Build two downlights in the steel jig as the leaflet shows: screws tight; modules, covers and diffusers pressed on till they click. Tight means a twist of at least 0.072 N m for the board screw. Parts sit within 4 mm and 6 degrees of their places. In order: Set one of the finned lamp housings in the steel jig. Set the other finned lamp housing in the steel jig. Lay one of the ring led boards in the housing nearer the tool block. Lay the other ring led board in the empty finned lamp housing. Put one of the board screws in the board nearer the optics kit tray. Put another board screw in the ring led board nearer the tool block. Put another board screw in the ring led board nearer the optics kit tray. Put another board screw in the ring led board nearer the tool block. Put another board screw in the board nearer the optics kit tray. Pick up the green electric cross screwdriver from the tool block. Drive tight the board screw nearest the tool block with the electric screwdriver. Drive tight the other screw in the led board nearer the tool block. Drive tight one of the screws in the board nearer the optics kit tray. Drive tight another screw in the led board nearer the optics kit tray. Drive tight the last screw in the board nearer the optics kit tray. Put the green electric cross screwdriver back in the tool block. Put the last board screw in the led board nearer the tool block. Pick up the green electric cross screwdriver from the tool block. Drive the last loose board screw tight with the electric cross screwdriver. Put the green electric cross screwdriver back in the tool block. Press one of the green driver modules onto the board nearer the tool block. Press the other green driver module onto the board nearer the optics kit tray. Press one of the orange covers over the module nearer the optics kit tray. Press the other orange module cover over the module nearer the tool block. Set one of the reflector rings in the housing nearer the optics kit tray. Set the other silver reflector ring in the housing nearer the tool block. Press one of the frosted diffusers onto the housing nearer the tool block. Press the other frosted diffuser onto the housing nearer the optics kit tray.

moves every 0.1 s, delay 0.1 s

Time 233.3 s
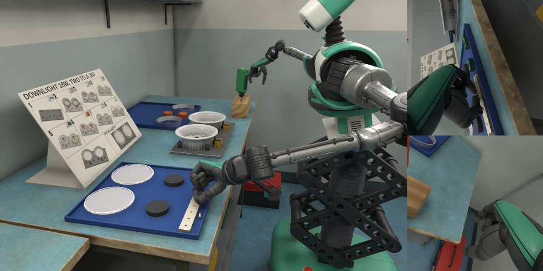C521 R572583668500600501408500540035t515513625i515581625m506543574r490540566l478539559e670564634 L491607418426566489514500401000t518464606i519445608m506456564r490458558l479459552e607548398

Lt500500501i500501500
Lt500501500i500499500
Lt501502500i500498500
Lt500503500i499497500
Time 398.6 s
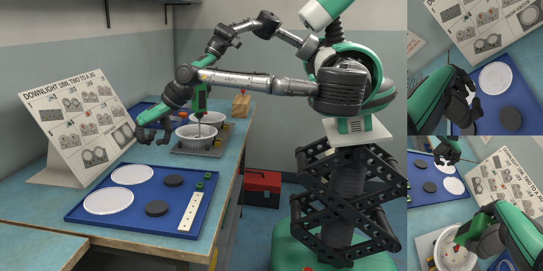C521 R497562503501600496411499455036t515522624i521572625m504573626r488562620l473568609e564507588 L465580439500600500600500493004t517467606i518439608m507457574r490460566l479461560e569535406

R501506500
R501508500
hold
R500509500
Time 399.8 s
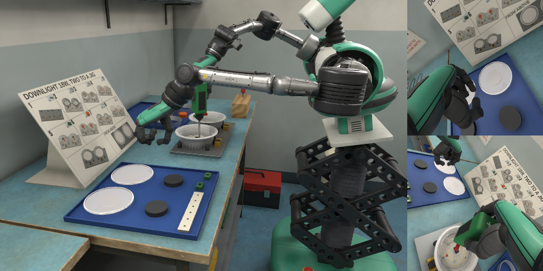C521 R497563503500600496411498455035t517522624i521572625m504573625r488561620l473568609e563508588 L466580440500600500600500493004t517467606i518439608m507457574r490460566l479461560e569535406

hold
hold
R500509501r500499500
hold
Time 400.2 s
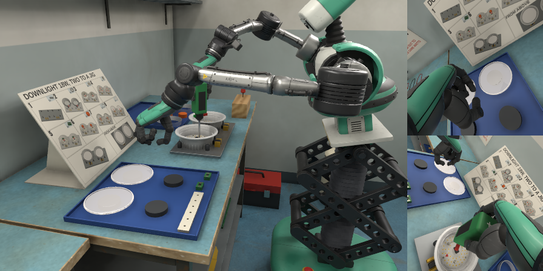C521 R497563503500600496411498455035t517522624i521572625m504573625r488562620l473568609e563508588 L465580440500600500600500493004t517467606i518439608m507457574r490460566l479461560e569535406

hold
Rt504544481r500501500
hold
hold
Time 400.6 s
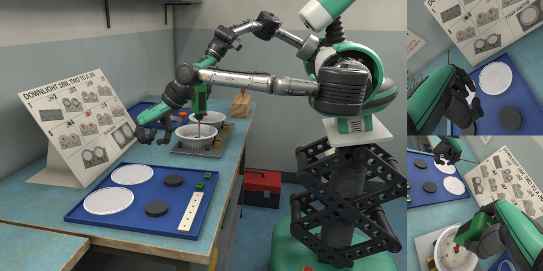C521 R497564503500600496411498455035t517522624i521572625m504573625r488562620l473568609e563508589 L465580440500600500600500493004t517467606i518439608m507457574r490460566l479461560e569535406

R501509500r500499500
hold
hold
Rt503544481r500501501
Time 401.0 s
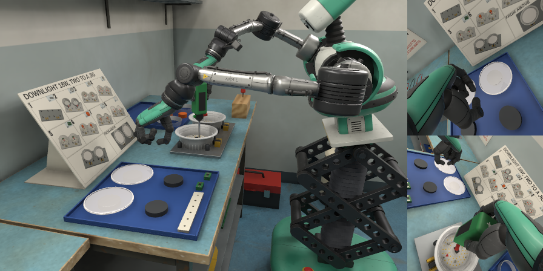C521 R497564503500600496411498455035t517522624i521572625m504573625r488561620l473568609e563508589 L466580439500600500600500493004t517467606i518439608m507457574r490460566l479461560e569535406

R500509500
hold
Rr500502501
hold
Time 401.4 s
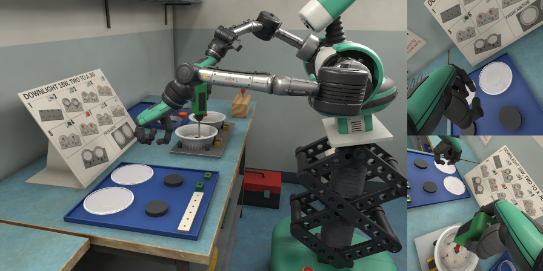C521 R497564503500600496411498455035t516522624i521572625m504573625r488562621l473568609e563508588 L466580440500600500600500493004t517467606i518439608m507457574r490460566l479461560e569535406

R500509501
hold
hold
hold
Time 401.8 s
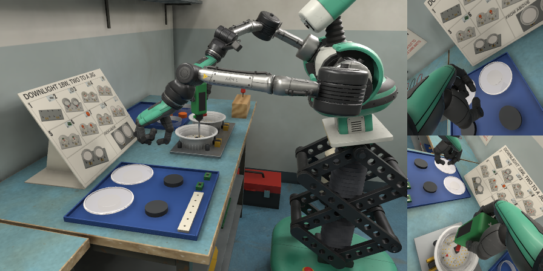C521 R497564503500600496411498455036t512522624i521572625m505574625r487564621l473568609e563509589 L466580439500600500600500493004t517467606i518439608m507457574r490460566l479461560e569535406

R500509500t509544481r500498499
R500509500501501499500
Rt515545481i498474491m500480493r501496498
Rt518545480r501494498
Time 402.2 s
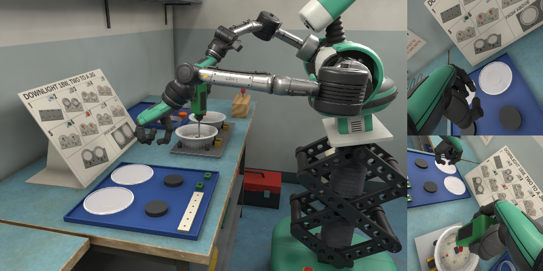C521 R497564503500600496411498455035t505522623i522569625m506575625r487565621l473568609e563509589 L466580440500600500600500493004t517467606i518439608m507457574r490460566l479461560e569535406

hold
Rt527547480i499480493m497481494r501493498
R499508502500498499500t528548479
R499508502501491499500
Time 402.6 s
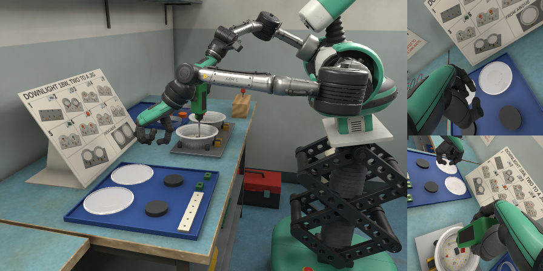C521 R497564502499600496412498453034t500521623i522566624m507574625r487564621l473568609e563509589 L466580439500600500600500493004t517467606i518439608m507457574r490460566l479461560e569535406

R499508502501486499500
R499508501501485499500t526549478i498479492r500497499
R500508500500484499500
R500508500500483499500t521548478i498476492r500501500e495514503
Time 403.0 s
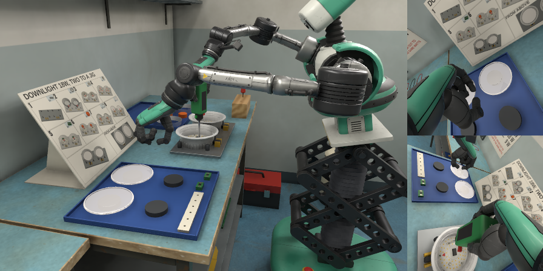C521 R497564503500600497424498435036t509521624i522569625m505574625r487562621l473568609e562514592 L465580440500600500600500493004t517467606i518439608m507457574r490460566l479461560e569535406

R500508499500483499500
R500508499501483499500
R501507499501483499500t514547478i499473490m500483494r500499500
R501506499500483499500
